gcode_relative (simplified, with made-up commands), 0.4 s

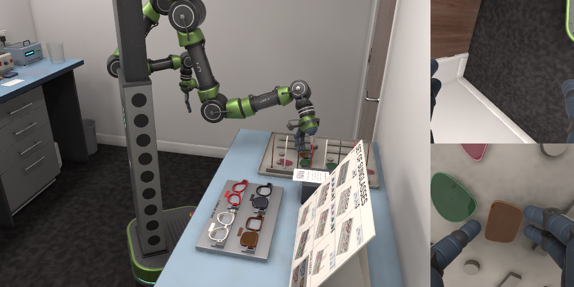R 455 -510 933, 0 -1 -100, -3 100 -1, 45, tips 0 -32 146, 12 31 147, -12 30 147. L 235 192 919, 51 -16 -84, -82 20 -53, 126, tips 0 75 145, 12 -74 147, -12 -74 147. Base. Camera -292 -1709 1652, 27 85 -44, 95 -31 -2

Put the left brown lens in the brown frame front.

T1 G91 G1 X-0.2 Y-0.8 Z-4.7 A0.0 B0.0 C0.0 S45.2
